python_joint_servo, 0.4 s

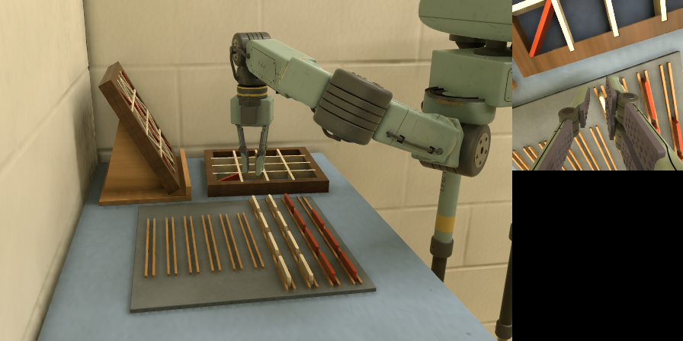R joints -29 109 74 115 66 96 31, 570 -220 908, 0 2 -100, -86 51 1, 18. Torso joints 560. Base. Camera 956 851 1281, -33 -89 -32, -94 34 0
arm.servo_j([-0.503, 1.903, 1.296, 2.006, 1.150, 1.682, 0.537])
arm.gripper.move(0.018)
torso.move(0.560)
base.move(0.000, 0.000, 0.000)

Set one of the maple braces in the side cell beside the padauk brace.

arm.servo_j([-0.683, 1.903, 1.275, 2.153, 1.130, 1.630, 0.306])
